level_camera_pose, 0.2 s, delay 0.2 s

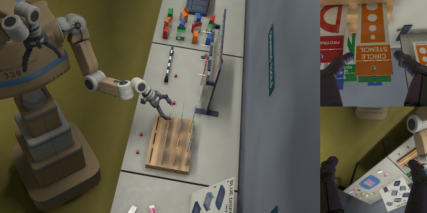R -392 1136 991, 5 100 -8, 84 0 54, 126, tips 0 -74 146, 0 74 147. L 158 1553 1065, 70 71 -11, 15 0 99, 74, tips 0 46 146, 0 -45 146. Base. Camera 1729, 6 82 57, 100 -7 0
R402784498505600492584500554126t500500500i500500500 L540888516570571489515500599074t500500500i500500500 B500500500

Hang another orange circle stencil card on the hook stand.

L540888516570571489515500599063t500493500i500507500
